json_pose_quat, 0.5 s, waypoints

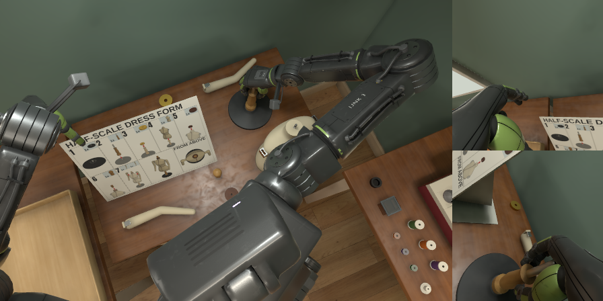R 286 -451 142, 0 -2 -100, 96 26 0, 28, tips 16 26 125, 24 70 126, 6 68 126, -10 43 56, -22 41 52. L 492 8 491, 0 0 -100, -100 0 0, 96, tips 15 12 123, 23 -106 124, 6 -106 125, -10 -40 66, -21 -39 59. Base. Camera 69 -40 1109, 17 -19 -97, -79 -61 -1
{"right": {"position": [0.286, -0.451, 0.142], "rotation": [0.005, 0.606, 0.795, -0.006], "gripper": 0.028, "thumb": [0.016, 0.026, 0.125], "index": [0.024, 0.070, 0.126], "middle": [0.006, 0.068, 0.126], "ring": [-0.010, 0.043, 0.056], "little": [-0.022, 0.041, 0.052]}, "left": {"position": [0.492, 0.008, 0.491], "rotation": [0.001, 0.707, -0.707, -0.002], "gripper": 0.096, "thumb": [0.015, 0.012, 0.123], "index": [0.023, -0.106, 0.124], "middle": [0.006, -0.106, 0.125], "ring": [-0.010, -0.040, 0.066], "little": [-0.021, -0.039, 0.059]}, "base": [0.000, 0.000, 0.000]}

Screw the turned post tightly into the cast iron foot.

{"right": {"position": [0.287, -0.451, 0.141], "rotation": [0.008, 0.507, 0.862, -0.006], "gripper": 0.031, "thumb": [0.015, 0.024, 0.125], "middle": [0.006, 0.070, 0.126], "ring": [-0.010, 0.040, 0.065], "little": [-0.021, 0.039, 0.058]}, "left": {"position": [0.491, 0.008, 0.491], "little": [-0.021, -0.039, 0.060]}}
